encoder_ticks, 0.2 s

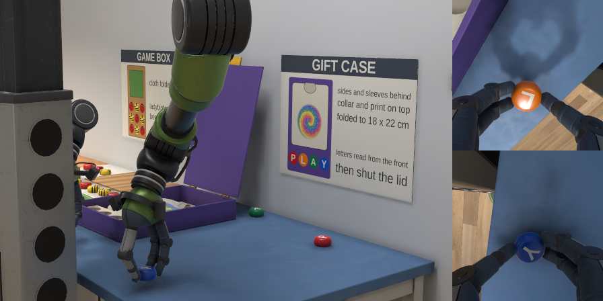R joints -59 -43 100 31 -84 42, 28 -199 35, 1 0 -100, 99 12 1, 31, tips 0 -23 145, 12 25 147, -12 25 147. L joints -22 -35 100 27 -95 39, 113 154 45, 0 0 -100, -93 -37 0, 31, tips 0 24 145, 12 -24 147, -12 -24 146. Torso joints 835. Base. Camera -824 -1128 454, 75 64 -16, 65 -76 0
1372,1553,3187,2398,1092,2523,31,0,-23,145,12,25,147,-12,25,147,1796,1646,3186,2350,962,2489,31,0,24,145,12,-24,147,-12,-24,146,835,0,0,2048

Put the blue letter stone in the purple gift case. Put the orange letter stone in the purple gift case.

1399,1545,3220,2379,1054,2508,16,0,-10,141,12,13,144,-12,14,144,1764,1648,3219,2316,906,2450,16,0,12,141,12,-14,144,-12,-14,143,835,0,0,2048
